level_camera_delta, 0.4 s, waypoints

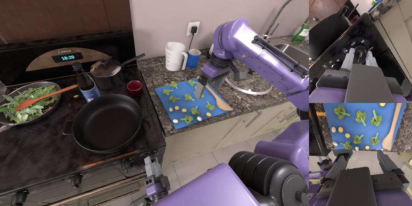R 215 371 380, 0 100 -1, 86 1 51, 94. L -14 598 176, -28 0 96, 62 77 18, 37. Base. Head -26 50. Camera 1446, 0 77 64, 100 0 0

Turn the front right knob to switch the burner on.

R500500500 L500500500500500500519 B500500500 E500500
